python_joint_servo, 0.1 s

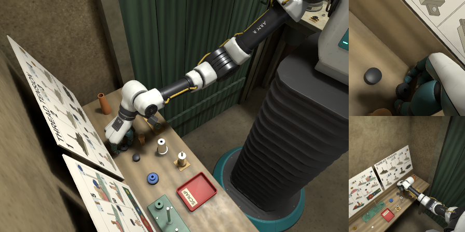R joints 27 23 66 27 -58 -11, 569 -418 16, 0 0 -100, 100 0 0, 21, tips 15 22 124, 15 72 125, 7 43 69, -10 42 59, -22 40 54. Torso joints 442. Base. Camera 727 17 774, -41 -43 -80, -71 71 -1
arm.servo_j([0.465, 0.400, 1.152, 0.469, -1.004, -0.194])
arm.gripper.move(0.021)
arm.move_thumb(0.015, 0.022, 0.124)
arm.move_index(0.015, 0.072, 0.125)
arm.move_middle(0.007, 0.043, 0.069)
arm.move_ring(-0.010, 0.042, 0.059)
arm.move_little(-0.022, 0.040, 0.054)
torso.move(0.442)
base.move(0.000, 0.000, 0.000)

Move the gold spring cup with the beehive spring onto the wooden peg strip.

arm.servo_j([0.463, 0.400, 1.157, 0.468, -1.006, -0.192])
arm.gripper.move(0.020)
arm.move_middle(0.007, 0.043, 0.073)
arm.move_ring(-0.010, 0.041, 0.062)
arm.move_little(-0.022, 0.040, 0.057)
